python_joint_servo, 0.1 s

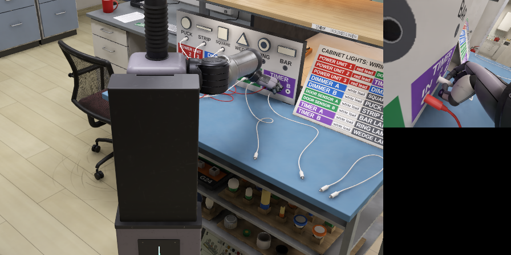R joints 80 36 62 43 56 83 -18, 572 -472 902, 35 -45 -82, -64 -76 14, 1, tips 14 29 89, 15 48 92, 6 38 53, -9 37 47. Torso joints 836. Base. Camera -1185 -74 1796, 85 -2 -52, -2 -100 1
arm.servo_j([1.403, 0.632, 1.076, 0.758, 0.986, 1.441, -0.322])
arm.gripper.move(0.001)
arm.move_thumb(0.014, 0.029, 0.089)
arm.move_index(0.015, 0.048, 0.092)
arm.move_middle(0.006, 0.038, 0.053)
arm.move_ring(-0.009, 0.037, 0.047)
torso.move(0.836)
base.move(0.000, 0.000, 0.000)

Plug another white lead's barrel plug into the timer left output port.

arm.servo_j([1.381, 0.586, 1.086, 0.647, 0.996, 1.403, -0.374])
arm.gripper.move(0.000)
arm.move_thumb(0.018, 0.048, 0.078)
arm.move_index(0.021, 0.028, 0.076)
arm.move_middle(0.006, 0.037, 0.053)
